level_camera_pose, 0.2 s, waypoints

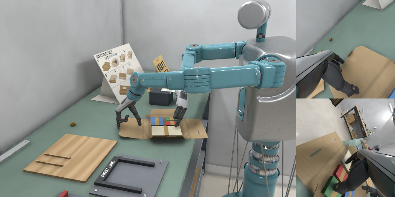R 124 554 1197, -35 94 0, 0 0 -100, 50, tips 16 2 124, 15 91 126, 6 44 74. L -89 557 1162, 22 97 -4, 96 -22 -17, 56, tips 16 1 124, 15 -97 125, 6 -44 74. Base. Camera 583, 0 35 94, 100 1 0
R531638549465594500500500400050t500500500i500500500m500500500 L478639540522597496596478483056t500500500i500500500m500500500 B500500500

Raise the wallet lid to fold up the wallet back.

R531639550466594500500500400049t502500500 L481634540524597495595476478059t499502500i502498501
